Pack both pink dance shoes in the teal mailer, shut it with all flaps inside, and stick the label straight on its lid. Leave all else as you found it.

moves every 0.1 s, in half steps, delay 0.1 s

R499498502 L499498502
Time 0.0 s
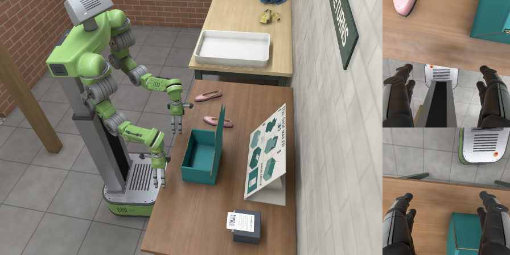C547 R445800459500600500508500600126t518426647i518574647m482574647r482426647e390761508 L462800544500600500492500400126t518574647i518426647m482426647r482574647e408755596

R499494502 L499494502
R499480502e500482500 L499482502e500482500
R496464502e500466500 L498464503e500466500
R497448501e500454500 L496450502e500454500
R498446503e500450500 L496446502e500452500
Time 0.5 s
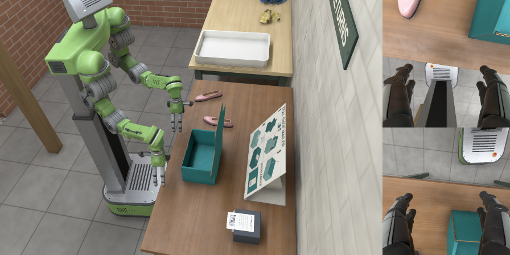C547 R445795459500600500508500600126t518426647i518574647m482574647r482426647e390758508 L462795544500600500493500400126t518574647i518426647m482426647r482574647e408752595

R499448502e500450500 L499448502e501452498
R499454502e500454500 L499454502e500454500
R499454502e500456500 L499456502e500454500
R499460502e499460502 L499460502e500458500
R497472501e499470502 L499472502e499468502
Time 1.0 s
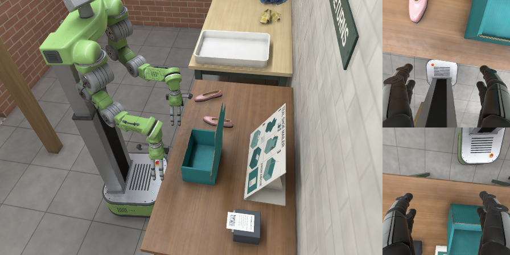C547 R445782459500600500508500600126t518426647i518574647m482574647r482426647e390745508 L462782544500600500492500400126t518574647i518426647m482426647r482574647e408739595

R496488502
hold
hold
hold
hold
hold
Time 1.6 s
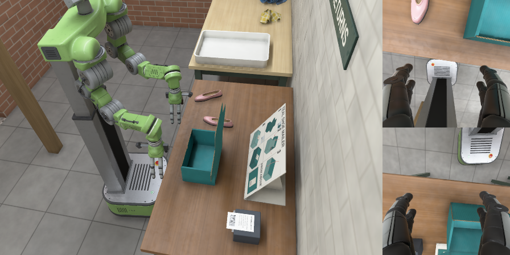C547 R445780459500600500508500600126t518426647i518574647m482574647r482426647e390741508 L462780544500600500492500400126t518574647i518426647m482426647r482574647e408735595

hold
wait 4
B500499499
B500492497
B499480492
B498468487
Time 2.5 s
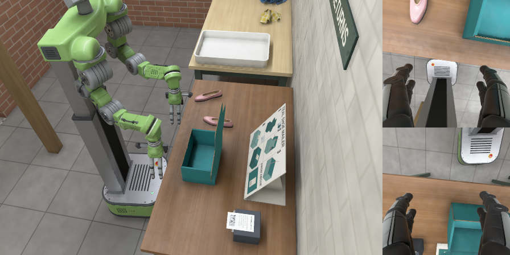C547 R444779458500600500508500600126t518426647i518574647m482574647r482426647e390741507 L462780542500600500492500400126t518574647i518426647m482426647r482574647e408735594

B498458482
B497450479
B497445477
B497444477
B497447477
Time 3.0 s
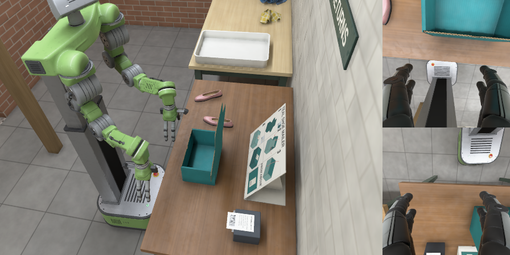C547 R432780427500600500515500599126t518426647i518574647m482574647r482426647e383741483 L456780510500600500485500401126t518574647i518426647m482426647r482574647e407735569

B497453480
B498461483
B499471488
B499483493
hold
